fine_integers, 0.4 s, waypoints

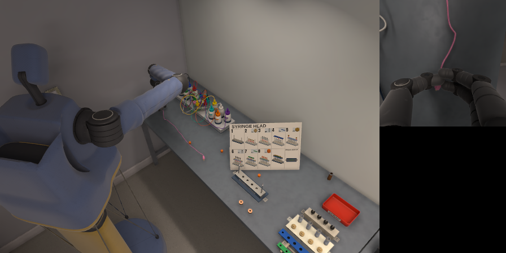R 890 -103 39, 0 1 -100, -68 73 1, 0, tips 0 -7 159, 15 0 157, -15 7 162. Base. Camera -584 -845 1402, 67 24 -70, 24 -97 -10
89004,-10342,3950,-11466,29227,108,0,0,-724,15941,1517,-4,15743,-1517,735,16235,0,0,0

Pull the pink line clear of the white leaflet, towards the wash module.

89189,-10154,2937,-11632,29205,16,0,0,1235,14165,1517,-1358,14813,-1517,-1308,14759,4,-4,7
